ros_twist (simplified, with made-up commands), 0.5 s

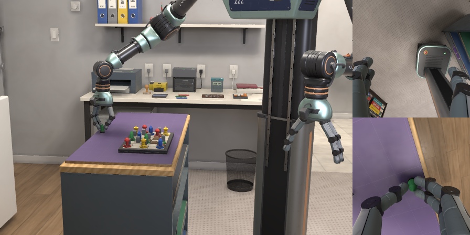R 272 -636 42, 1 -3 -100, 36 -93 3, 9, tips 0 -14 146, 12 13 147, -12 13 147. L 302 299 128, 0 0 -100, 0 -100 0, 126, tips 0 75 145, 12 -74 147, -12 -74 147. Base. Camera 1390 787 464, -73 -66 -21, -67 74 1

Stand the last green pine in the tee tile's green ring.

right_twist: {linear: {x: -0.001, y: 0.003, z: 0.026}, angular: {x: 0.00, y: 0.00, z: 0.00}}
right_gripper: {position: 0.000}
right_thumb: {thumb_x: 0.000, thumb_y: 0.009, thumb_z: -0.003}
right_index: {index_x: 0.000, index_y: -0.009, index_z: -0.003}
right_middle: {middle_x: 0.000, middle_y: -0.008, middle_z: -0.002}
left_twist: {linear: {x: 0.000, y: 0.000, z: 0.000}, angular: {x: 0.00, y: 0.00, z: 0.00}}
left_gripper: {position: 0.126}
left_thumb: {thumb_x: 0.000, thumb_y: 0.000, thumb_z: 0.000}
left_index: {index_x: 0.000, index_y: 0.000, index_z: 0.000}
left_middle: {middle_x: 0.000, middle_y: 0.000, middle_z: 0.000}
cmd_vel: {linear: {x: 0.000, y: 0.000}, angular: {z: 0.000}}
